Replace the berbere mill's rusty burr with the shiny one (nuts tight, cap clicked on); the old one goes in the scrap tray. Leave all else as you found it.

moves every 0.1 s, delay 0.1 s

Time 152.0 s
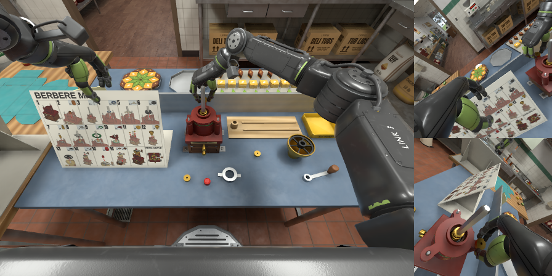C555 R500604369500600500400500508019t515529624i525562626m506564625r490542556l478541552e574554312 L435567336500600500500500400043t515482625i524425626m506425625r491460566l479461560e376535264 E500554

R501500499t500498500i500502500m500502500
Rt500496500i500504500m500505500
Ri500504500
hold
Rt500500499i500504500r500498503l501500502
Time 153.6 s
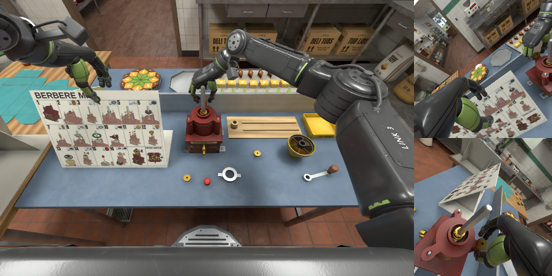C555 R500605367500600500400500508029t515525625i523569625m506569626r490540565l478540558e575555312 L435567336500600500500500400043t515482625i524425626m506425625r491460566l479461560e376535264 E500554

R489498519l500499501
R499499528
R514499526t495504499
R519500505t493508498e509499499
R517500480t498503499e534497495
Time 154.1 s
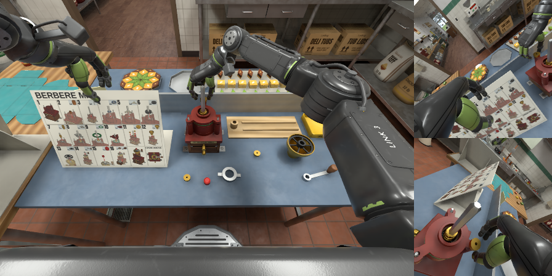C555 R500605374500600500400500508031t516523625i523569625m506569626r490540566l478539560e567555314 L435567336500600500500500400043t515482625i524425626m506425625r491460566l479461560e376535264 E500554

R504498468t500501500
R490499470t501499501i500496500
R483499492t501499500i500497500m501496499
R484498519
R498499529
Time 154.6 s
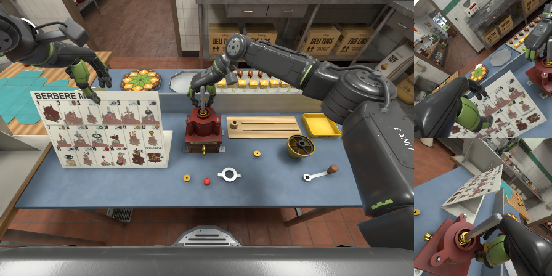C555 R499605365500600501400500508029t515525625i523569625m506569626r490540566l478539560e575555313 L435567336500600500500500400043t515482625i524425626m506425625r491460566l479461560e376535264 E500554

R514499527
R519500505t493509499
R518500480t498503500e534499495
R504498468t500501500e533497493
R489498470e511498498
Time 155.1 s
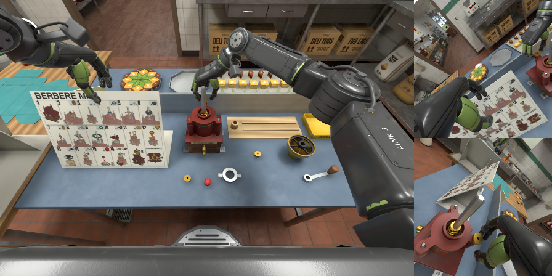C555 R503606370500600500400499508030t514525624i524573626m507569625r490540566l478539560e575555312 L435568336500600500500500400043t515482625i524425626m506425625r491460566l479461560e377535263 E500554

R483499493e487500502
R485498519e465501507
R499500529e467501505
R513499526
R519500504t496508499
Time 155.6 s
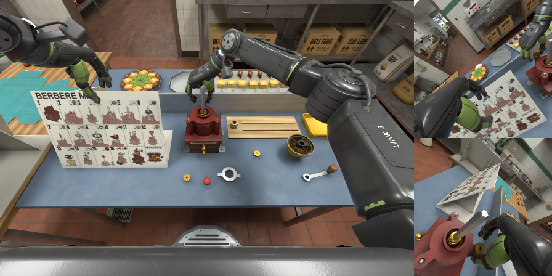C554 R498605372500600500400500508035t518518625i523569625m507569625r490540566l478539560e568554314 L435567336500600500500500400043t515482625i524425626m506425625r491460566l479461560e376535264 E500554

R517499480t499502500
R504498472
R492499477
R492499495
R498499510
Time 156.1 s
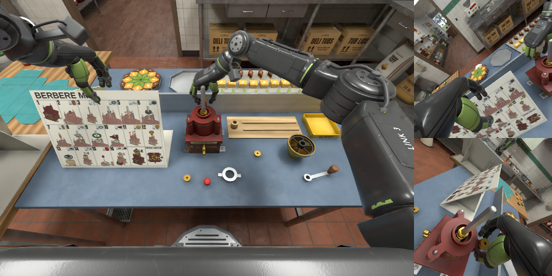C555 R501605366500600500400500508029t514525624i523569625m507570626r490540566l478539560e577554312 L435567335500600500500500400043t515482625i524425626m506425625r491460566l479461560e376535264 E500554

R501500510
hold
hold
R502498498
hold
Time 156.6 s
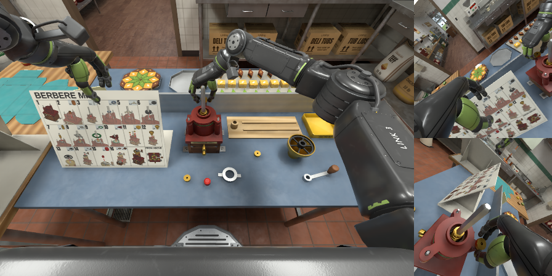C555 R501605369500600500400500508028t514525624i523569625m507569625r490540566l478539560e574555312 L435567336500600500500500400043t515482625i524425626m506425625r491460566l479461560e376535264 E500554

hold
R500499500
R500498500
hold
hold
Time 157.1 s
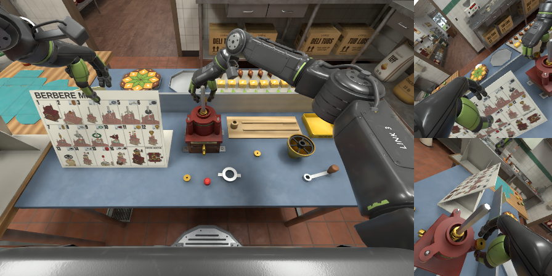C555 R500605369500600500400500508028t514525624i523569625m507569625r490540566l478539560e573555313 L435567336500600500500500400043t515482625i524425626m506425625r491460566l479461560e376535264 E500554

hold
Rt501505500i500495500m500495500
R501500498
Rt500505500i500495500m500495500
R501499498t500499500i500499500m500495500
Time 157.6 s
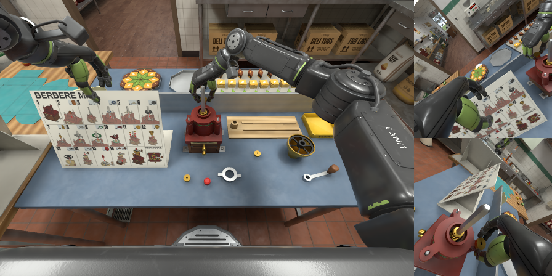C555 R500605369500600500400500508022t515527625i524565626m507565626r490540566l478539560e573555313 L435567336500600500500500400043t515482625i524425626m506425625r491460566l479461560e376535264 E500554

R501498498t501504499i500498499m500498499
R501497498t501510497i500496498m499496498r500501499l501501498
R501496498t502516496i499494498m499495497r500500497
R501495498t502516496i499493499m499494498l501501497
Rm500494498r500500497
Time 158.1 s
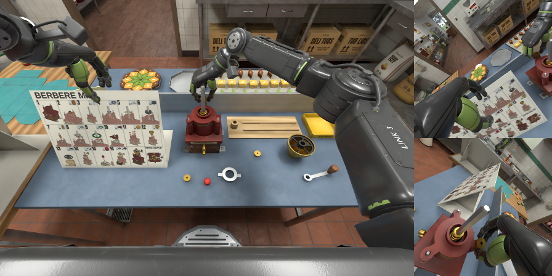C555 R500604369500600500400500508020t515529624i524564625m506563625r490540564l479540558e573554312 L435567336500600500500500400043t515482625i524425626m506425625r491460566l479461560e376535264 E500554

Rt501514496i499493498r500500497l500500498
Rt501513496m500493497r500500497l500500498
Rr500500497l500500498
hold
Rr500501497l500501498
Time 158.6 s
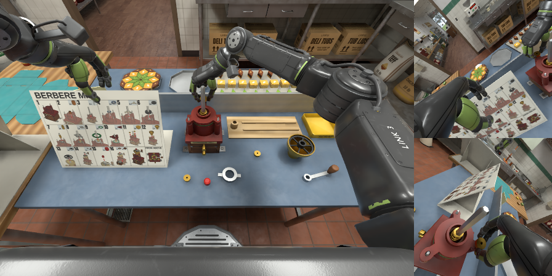C555 R500604369500600500400500508019t515529624i524564625m506563625r490540559l479540554e573554313 L435567336500600500500500400043t515482625i524425626m506425625r491460566l479461560e376535264 E500554

hold
hold
Rt500514496m500494498r500501499l500501498
hold
hold
R501492498r499501499
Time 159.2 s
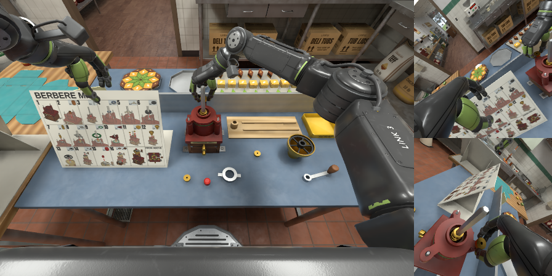C555 R500604369500600500400500508019t514529624i524563625m506563625r490541557l478542551e573554313 L435567336500600500500500400043t515482625i524425626m506425625r491460566l479461560e376535264 E500554

R502483498
R504472497500502500500
R510468496500504500500e511481498
R527475492500508500500e530485492
R543489487500512500500e547490485
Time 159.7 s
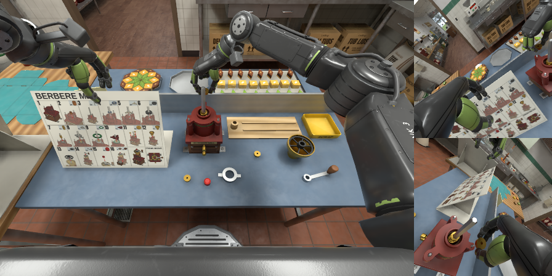C555 R503593368500600500401500512019t514529624i524564625m506563625r490542556l478542551e577550312 L435568336500600500500500400043t515482625i524425626m506425625r491460566l479461560e377536264 E500554

R550505482500515501500
R548513481500517501500
R544522480499518500500
R538528480499518500500
R533532480500518500500
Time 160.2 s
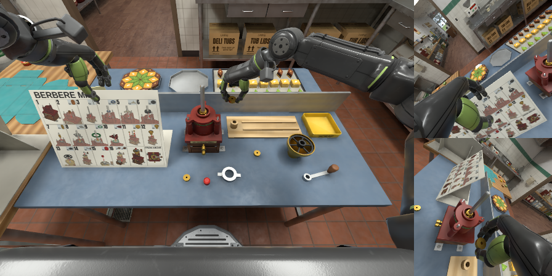C555 R528598359500600500409500542019t514529624i524564625m506563625r490542556l478542551e603547300 L435566336500600500500500400043t515482625i524425626m506425625r491460566l479461560e376535264 E500554

R529535479500518500500
R524538478499518500500e521507479 Le500500501
R519542477499518500500
R511545477500518500500
R503547476500517500500
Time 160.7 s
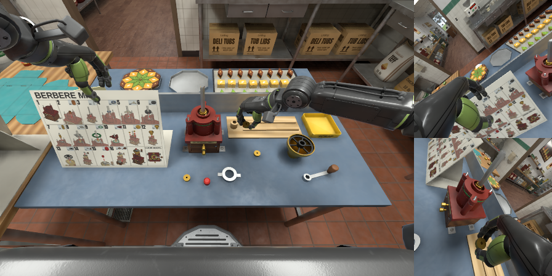C555 R541620347500600500429500570019t514529624i524564625m506563625r490542556l478542551e617552288 L435567336500600500500500400043t515482625i524425626m506425625r491460566l479461560e376535264 E500554

R495546479500515500500
R491545482500514500500
R491538488501510500500
R494529494501506500500
R498520498
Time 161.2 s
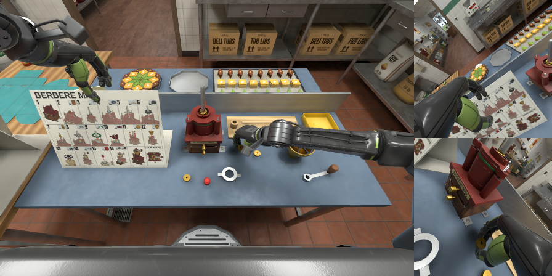C555 R538643338500600500448500585019t514529624i524564625m506563625r490542556l478542551e617568286 L435567336500600500500500400043t515482625i524425626m506425625r491460566l479461560e376535264 E500554

R500514499
R501507499
hold
hold
Rt502513496m500493497r500501499
hold
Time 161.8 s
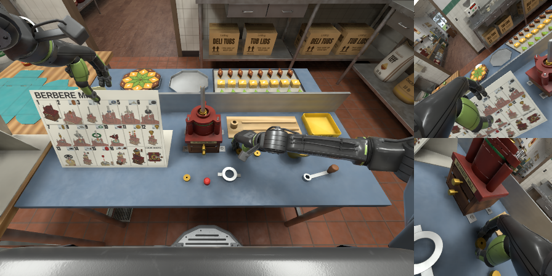C555 R538649338500600500449499586019t514529624i524564625m506563625r490542556l478542551e615573286 L435567336500600500500500400043t515482625i524425626m506425625r491460566l479461560e376535264 E500554

hold
hold
R501500500
hold
hold
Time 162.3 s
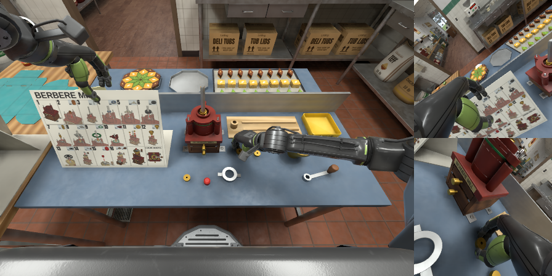C555 R538649338500600500449500586019t515529624i524563625m506563625r490543556l478542551e615573286 L435567336500600500500500400043t515482625i524425626m506425625r491460566l479461560e376535264 E500554

R500501500
R500502500
R500502499
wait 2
Rt500507498i499497499m500497499
Rt500501500i500500501m500499500
Rt500498500i500502500m500502500
Rt500496500i500504500m500505500
Rt500490500i500511500m500512500r500499502l500499501
Rt500488500i500511500m500512500r500497503l500500503
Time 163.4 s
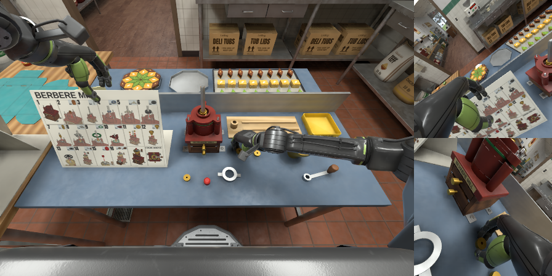C555 R538649339500600500449499586024t515527624i524566625m506566625r490543556l478542551e615573286 L435567336500600500500500400043t515482625i524425626m506425625r491460566l479461560e376535264 E500554

Rt500487500i500509500m500508500r500498506l500499503
Rt500490500i500507500m500502500r500499504l501498506
Rr500500503
Rt500496501r500500502l500500503
Rt500505501i500499500r500500504l501500502
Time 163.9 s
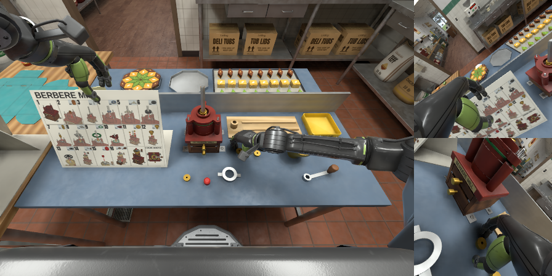C555 R538649339500600500449499586047t515514624i524577625m506575625r490540562l478539557e615573286 L435567336500600500500500400043t515482625i524425626m506425625r491460566l479461560e376535264 E500554

Rt501512500i500495500m500497500r500500502l501500500
R501498498t501518498i499492499m500494499r500501498l501500498
R501491499r500500497e501493501
R500484500t500496501i500502501m500503501r500500502l500500502
R500481499r500500502l500499503
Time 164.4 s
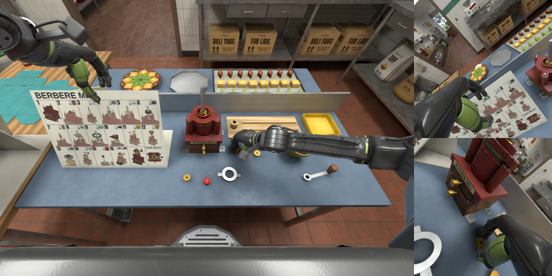C555 R538647339500600500449500586025t516530623i523570624m506570624r490540562l479540556e615572286 L435567336500600500500500400043t515482625i524425626m506425625r491460566l479461560e376536264 E500554

R500486498i501504501r500501503
R500492499r500500502
hold
hold
hold
Rt500499499i500502500m500499499
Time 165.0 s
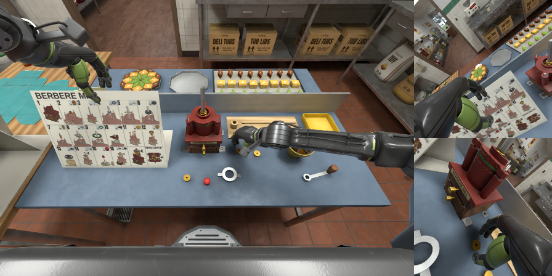C555 R538643339500600500449500586041t515519625i524575626m506575626r490540566l479539559e616569286 L435567336500600500500500400043t515482625i524425626m506425625r491460566l479461560e376536264 E500554

Rt499492501i498509502m499490495
Rt499482501i496520501m499477480
Rt500477500i495525499m500471461
Rt501478498i495517498m501479456
Rt501485497i495511497m501492471
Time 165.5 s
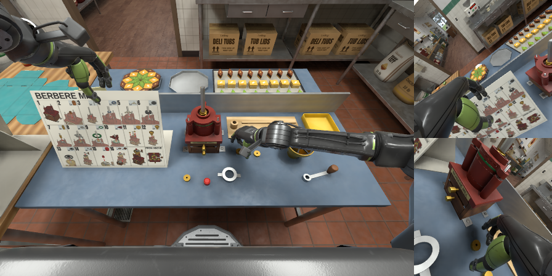C555 R538643339500600500449500586058t515499626i520598626m505547596r490540566l479539559e616569286 L435567336500600500500500400043t515482625i524425626m506425625r491460566l479461560e376535264 E500554

Rt500492498
Ri498503499m500500496
hold
hold
R501482500500504503500t500511501i500488501
R500464502499509506500
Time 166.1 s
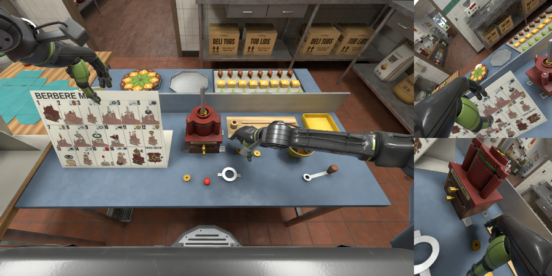C555 R538643339500600500449500586071t515488623i515605624m506544574r490540566l479539559e616569286 L435567336500600500500500400043t515482625i524425626m506425625r491460566l479461560e376535264 E500554

R498457505499511508500t500513501i500488500
R495458507499513509500t500510497i499488489e503485501
R491460509498514509500t500512490i500488486
R487463510498513509500t500510488i500496492
R483468509498513509500t500502495i500499495
